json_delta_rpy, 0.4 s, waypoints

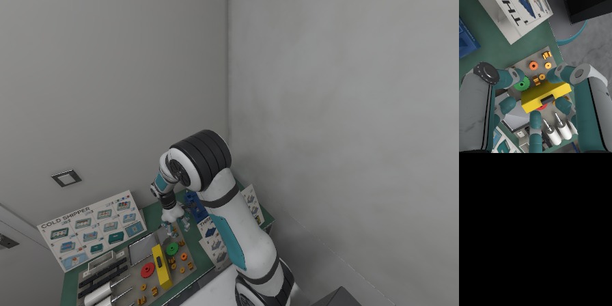R 467 131 299, -18 -3 -98, -19 98 0, 59, tips 0 -37 147, 36 -11 146, 22 31 146, -22 30 147, -36 -12 147. Base. Camera 15 140 1033, 67 -44 -60, -55 -83 0

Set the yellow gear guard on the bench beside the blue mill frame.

{"arm": {"position": {"x": -5.3, "y": 76.5, "z": -41.2}, "rotation": {"roll": 0.8, "pitch": -6.9, "yaw": -4.8}, "thumb": {"thumb_x": 0.0, "thumb_y": 0.2, "thumb_z": 0.0}, "index": {"index_x": 0.1, "index_y": 0.1, "index_z": -0.1}, "middle": {"middle_x": 0.0, "middle_y": 0.1, "middle_z": -0.1}, "ring": {"ring_x": 0.0, "ring_y": 0.4, "ring_z": -0.1}, "little": {"little_x": -0.1, "little_y": 0.1, "little_z": -0.1}}, "base": {"forward": 0.0, "left": 0.1, "turn_left": 0.0}}
